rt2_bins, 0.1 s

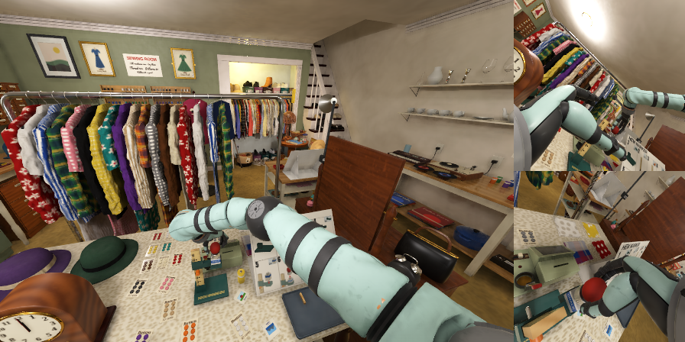R 584 -106 241, 3 3 -100, 27 -96 -2, 47, tips 13 9 105, 20 69 106, 6 69 106. L 348 182 265, 21 -96 17, -92 -25 -30, 81, tips 13 10 103, 18 -89 104, 3 -89 105. Base. Camera 89 -38 778, 82 -40 -41, -43 -90 1

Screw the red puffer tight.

0 128 128 128 127 126 164 106 128 128 128 128 128 128 128 128 128 128 128 128 128 128 128 0 128 128 128 128 128 128 128 128 128 128 128 128
